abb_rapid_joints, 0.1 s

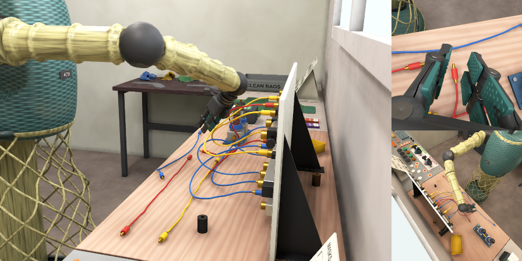R joints 92 -1 70 78 -42 -68 -93, 596 316 125, -57 27 -78, 42 91 0, 25. Torso joints 710. Camera 1089 -1113 527, -34 90 -27, 94 35 0
MoveAbsJ [91.7,-0.8,69.8,77.6,-42.2,-67.6,-93.5], vmax, fine, tool0;
g_MoveTo 25.2;
Set_torso [710.1];

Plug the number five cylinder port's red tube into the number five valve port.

MoveAbsJ [88.3,-4.3,70.7,68.7,-40.7,-76.8,-103.3], vmax, fine, tool0;
